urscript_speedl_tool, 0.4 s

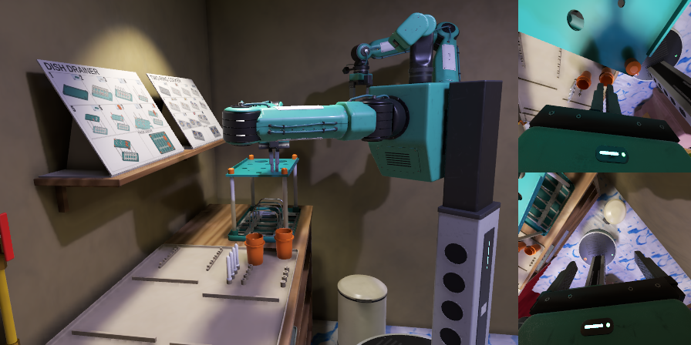R 442 21 1631, 0 100 0, 75 0 66, 110. L 47 245 1321, 0 99 -13, 100 0 0, 6. Base. Camera 546, -1 19 98, 100 4 0

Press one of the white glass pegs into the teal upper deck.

speedl(in_tool([-0.001, -0.001, 0.000, 0.00, 0.00, 0.00]), a=5) # right
rq_move(0) # right
speedl(in_tool([-0.126, -0.111, 0.163, -0.01, 0.11, -0.05]), a=5) # left
rq_move(205) # left
set_base([0.000, 0.000, 0.000])
